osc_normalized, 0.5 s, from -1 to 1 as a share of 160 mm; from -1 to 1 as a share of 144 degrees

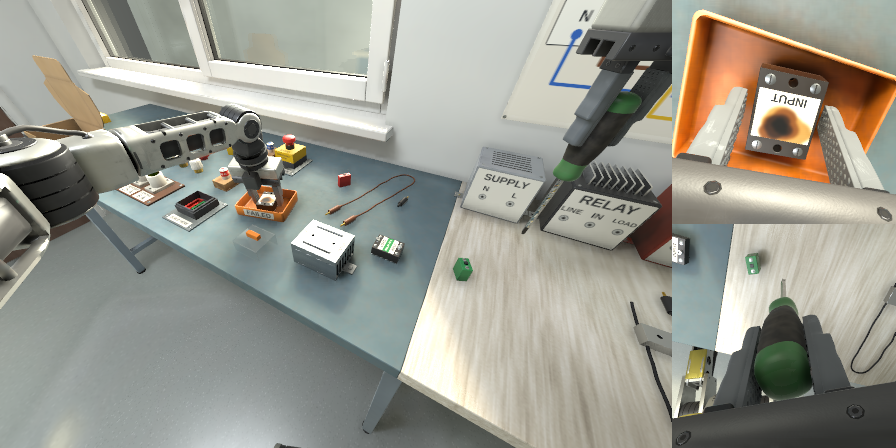R 432 -259 288, 0 0 -100, 11 -99 0, 29. L 610 239 24, 18 -1 -98, -5 -100 0, 54. Base. Head 6 42. Camera 123 9 397, 74 8 -67, 11 -99 0

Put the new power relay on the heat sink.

[0.000, 0.000, 0.000, 0.000, 0.000, 0.000, 0.66, -0.036, -0.081, 0.419, 0.009, 0.005, -0.055, -0.17, 0.000, 0.000, 0.000, 0.000, 0.000]
